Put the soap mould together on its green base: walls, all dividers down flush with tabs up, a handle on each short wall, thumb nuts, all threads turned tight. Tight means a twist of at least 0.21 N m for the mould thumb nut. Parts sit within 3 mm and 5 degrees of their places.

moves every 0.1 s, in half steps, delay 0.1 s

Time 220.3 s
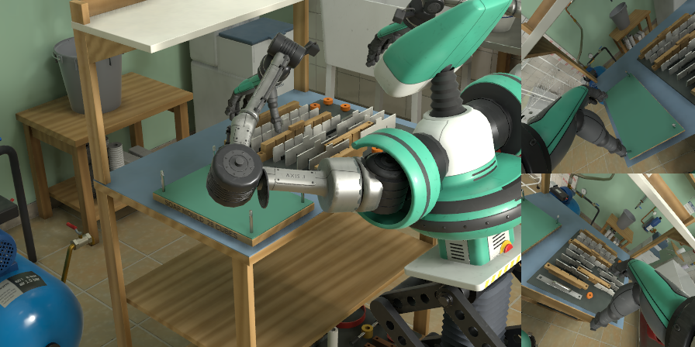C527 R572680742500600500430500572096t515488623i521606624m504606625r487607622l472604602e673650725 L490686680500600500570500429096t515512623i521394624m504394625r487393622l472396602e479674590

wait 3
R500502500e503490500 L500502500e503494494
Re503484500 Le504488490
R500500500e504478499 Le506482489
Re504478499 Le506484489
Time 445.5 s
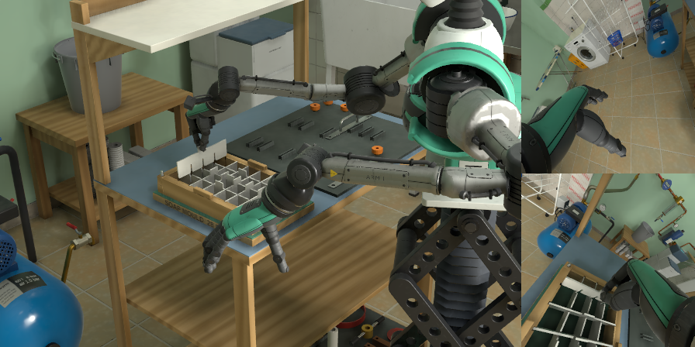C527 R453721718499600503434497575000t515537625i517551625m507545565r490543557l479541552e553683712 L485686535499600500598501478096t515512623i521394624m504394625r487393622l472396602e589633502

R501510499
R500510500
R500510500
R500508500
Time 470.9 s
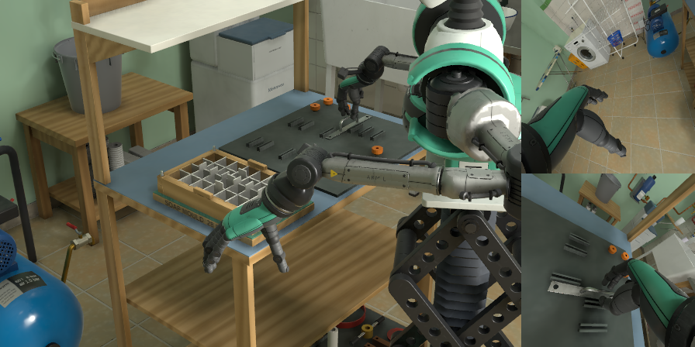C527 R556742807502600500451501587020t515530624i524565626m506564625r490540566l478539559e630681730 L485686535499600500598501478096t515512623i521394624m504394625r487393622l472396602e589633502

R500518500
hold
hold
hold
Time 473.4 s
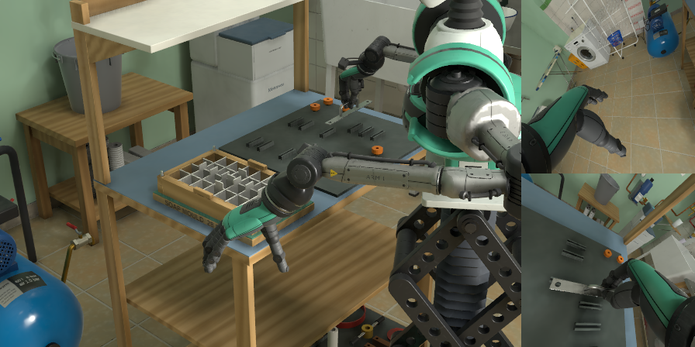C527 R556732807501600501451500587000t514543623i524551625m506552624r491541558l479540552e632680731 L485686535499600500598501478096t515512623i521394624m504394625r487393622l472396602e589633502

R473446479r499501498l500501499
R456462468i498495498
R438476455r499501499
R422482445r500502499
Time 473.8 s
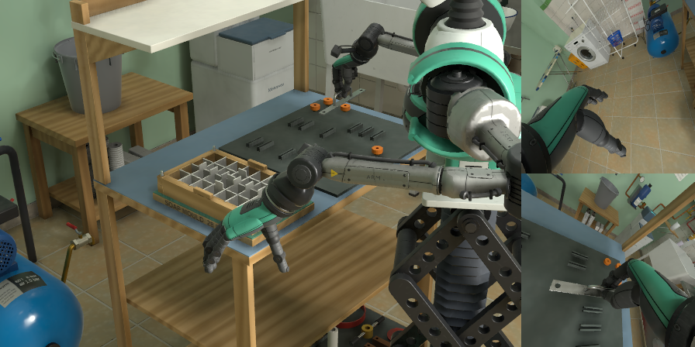C527 R549723802501600501451500587000t514543623i524551625m506552624r490542556l478541551e631678732 L485686535499600500598501478096t515512623i521394624m504394625r487393622l472396602e589633502

R412484438500498500500
R408484434
R409484432e449494526
R409484432
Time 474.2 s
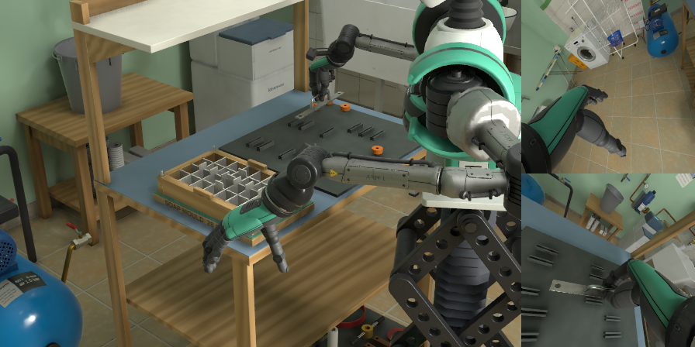C527 R531720789501600501450500587000t514543623i523551625m506552624r490543556l478542551e623678736 L485686535499600499598501478096t515512623i521394624m504394625r487393622l472396602e589633502

R411488434500498500500
R409490435
R408490434
R408492434
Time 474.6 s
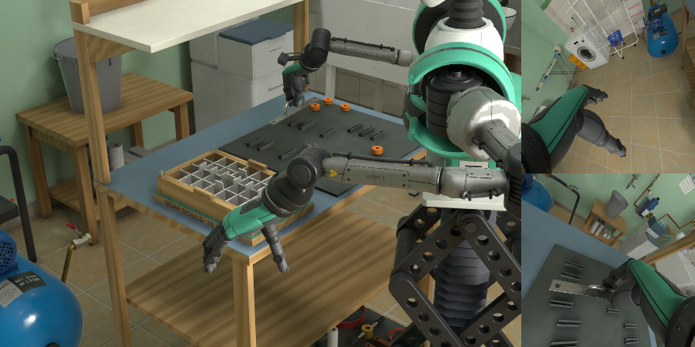C527 R512718776502600501450500586000t514543623i523551625m506552624r490543556l478542551e610678740 L485686535499600499598501478096t515512623i521394624m504394625r487393622l472396602e589633502

R408496434499498501500i499494498
R408498434
R408500431
R408502431
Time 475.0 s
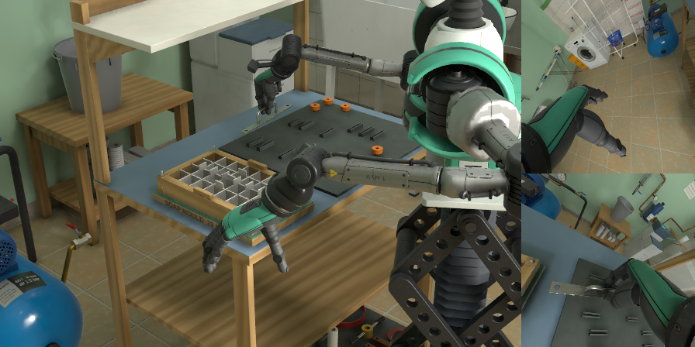C527 R493717762502600501449500586000t514543623i524550625m506552624r490543556l478542551e592682737 L485686535499600499598501478096t515512623i521394624m504394625r487393622l472396602e589633502

R408506434
R408508434
R408510434500498503500
R409510432t502508498
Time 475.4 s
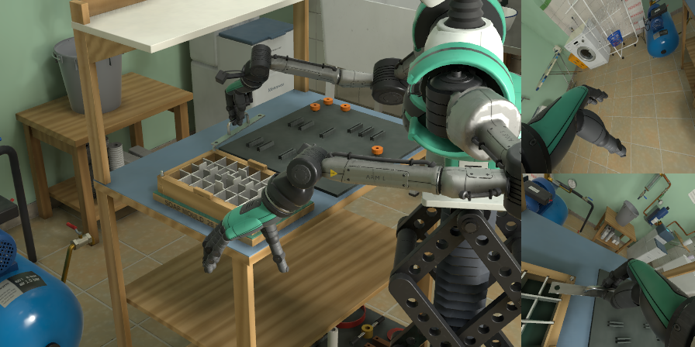C527 R473719748502600501449500586000t514543623i524550625m506552624r490543556l478542551e572685728 L485686535499600499598501478096t515512623i521394624m504394625r487393622l472396602e589633502

R411512434
R411512434
R415512438
R425510445500498500500t502509497i498493497m500496498
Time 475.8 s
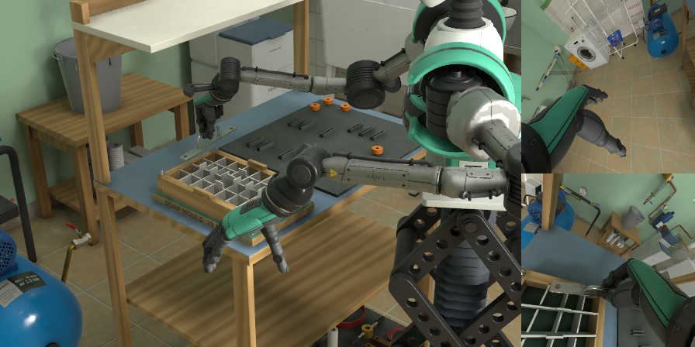C527 R455722734501600501448500585000t514543624i524550625m506552624r490543556l478542551e555681716 L485686535499600499598501478096t515512623i521394624m504394625r487393622l472396602e589633502

R445510459
R466514475
R483516489
hold
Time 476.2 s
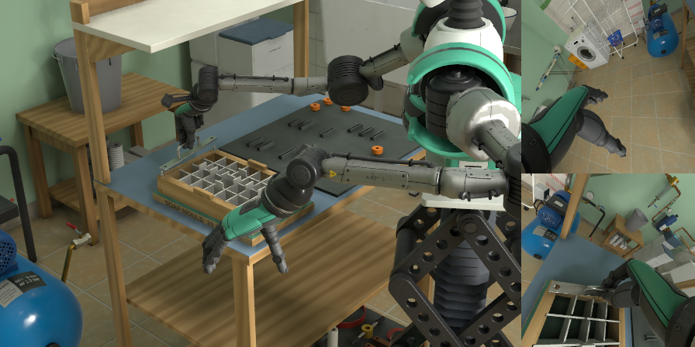C527 R444724727502600501447500585000t514543624i524550625m506552624r490543556l478542551e543675706 L485687535499600500598501478096t515512623i521394624m504394625r487393622l472396602e589633502

hold
hold
hold
hold
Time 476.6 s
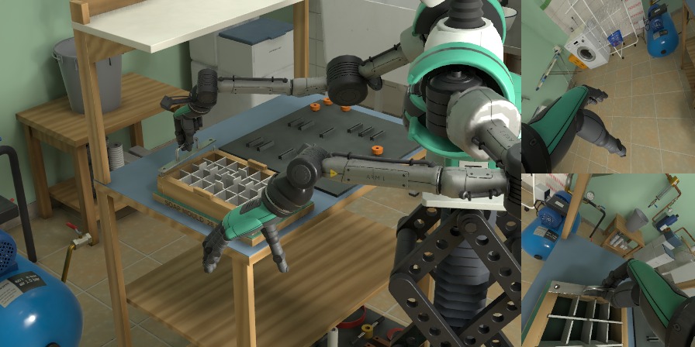C527 R444725727501600501447500585000t514543624i524550625m506552624r490543556l478542551e542674705 L485686535499600500598501478096t515512623i521394624m504394625r487393622l472396602e589633502

hold
hold
R501500499500504503500
R501500499499508504500
R501502499497510503500
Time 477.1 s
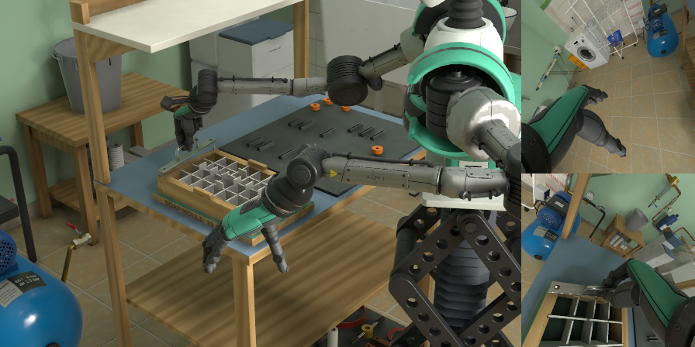C527 R444725727500600501448499585000t514543624i524550625m506552624r490543556l478542551e543674705 L485686535499600500598501478096t515512623i521394624m504394625r487393622l472396602e589633502

R503500500497512503500
R503502500499510501500
R501504499
R501504499
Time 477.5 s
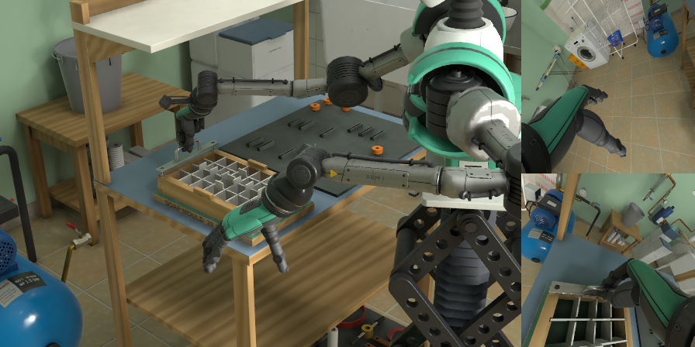C527 R444726726498600500455500589000t514543624i524550625m506552624r490543556l478542551e542675705 L485686535499600500598501478096t515512623i521394624m504394625r487393622l472396602e589633502

R500502500
R501502499
R503500497
R503500497
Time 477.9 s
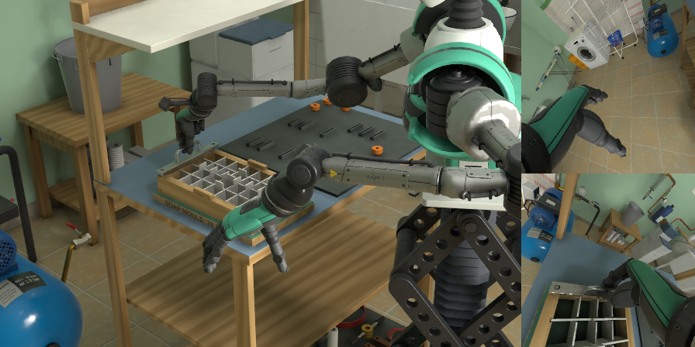C527 R444727726499600500455500589000t514543624i524550625m506552624r490543556l478542551e542674704 L485686535499600500598501478096t515512623i521394624m504394625r487393622l472396602e589633502

R499500501
R496500501
R494500503
R497498503
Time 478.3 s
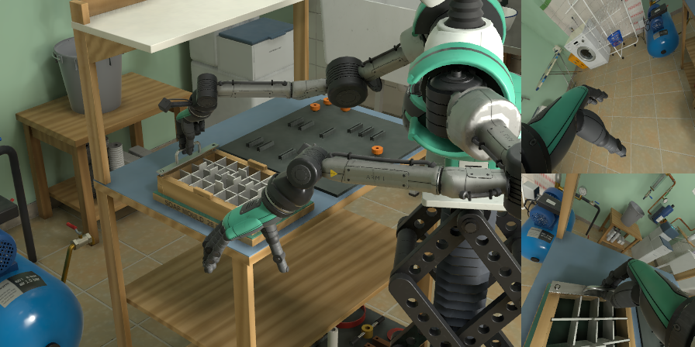C527 R444727726499600500455500589000t514543624i524550625m506552624r490543556l478542551e542674704 L485686535499600500598501478096t515512623i521394624m504394625r487393622l472396602e589633502

R503498500
R507500499
R510500499
R506500500
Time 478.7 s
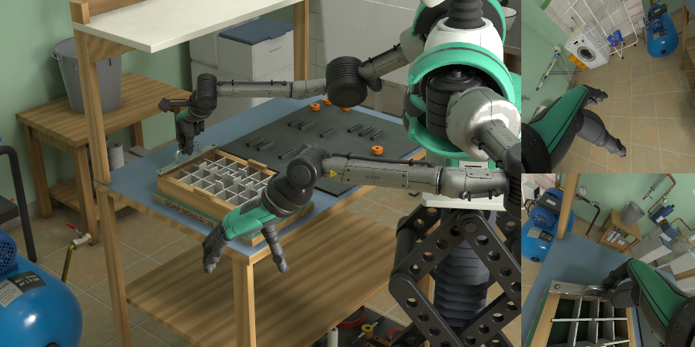C527 R444728726499600500455500589000t514543624i524550625m506552624r490543556l478542551e542675704 L485686535499600500598501478096t515512623i521394624m504394625r487393622l472396602e589633502

R500500503
R496500504
R494500506
R494500503
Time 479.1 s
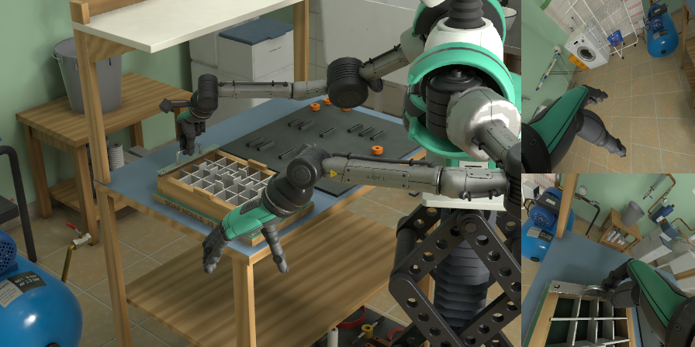C527 R444728726499600500455500589000t515543624i524550625m506552624r490543556l478542551e542675704 L485686535499600500598501478096t515512623i521394624m504394625r487393622l472396602e589633502

R500500497
R504498493
R507500493
R503500497
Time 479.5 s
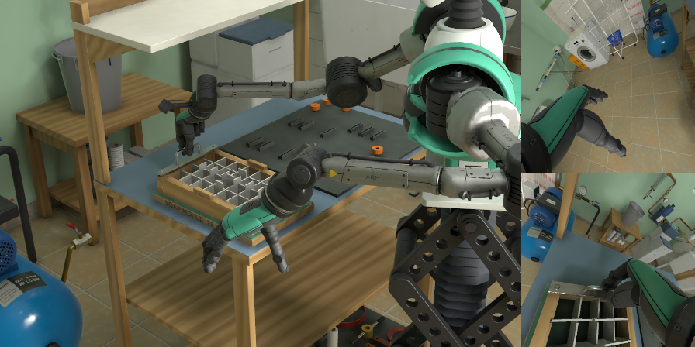C527 R444728726499600500455500589000t515543624i524550625m506552624r490543556l478542551e542675704 L485686535499600500598501478096t515512623i521394624m504394625r487393622l472396602e589633502

R497500503
R496500504
R499502501t503509497
R501504499
